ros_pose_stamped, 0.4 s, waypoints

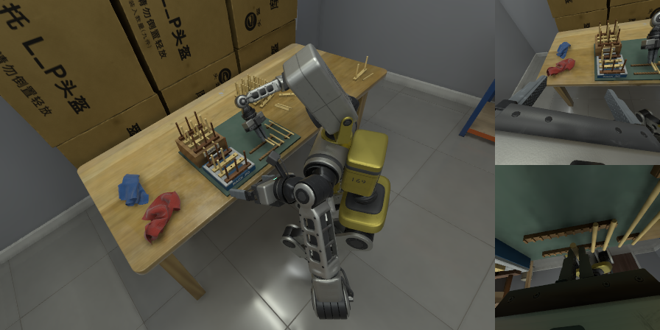R 393 -133 62, -55 17 -81, -30 -95 0, 7. L 204 335 346, 85 -16 -50, -37 -86 -36, 110. Base. Camera -46 695 912, 38 -56 -74, -89 -43 -13
right_pose: {position: {x: 0.3929, y: -0.1332, z: 0.0622}, orientation: {x: -0.941, y: 0.147, z: 0.301, w: 0.046}}
right_gripper: {position: 0.0074}
left_pose: {position: {x: 0.2044, y: 0.3354, z: 0.3465}, orientation: {x: -0.824, y: 0.261, z: -0.498, w: 0.061}}
left_gripper: {position: 0.1100}
base: {forward: 0.0000, left: 0.0000, turn_left: 0.000}

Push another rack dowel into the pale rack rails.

right_pose: {position: {x: 0.4003, y: -0.1030, z: 0.0905}, orientation: {x: -0.990, y: 0.013, z: 0.142, w: 0.004}}
right_gripper: {position: 0.0004}
left_pose: {position: {x: 0.2047, y: 0.3352, z: 0.3467}, orientation: {x: -0.824, y: 0.261, z: -0.498, w: 0.061}}
base: {forward: -0.0001, left: 0.0001, turn_left: 0.000}
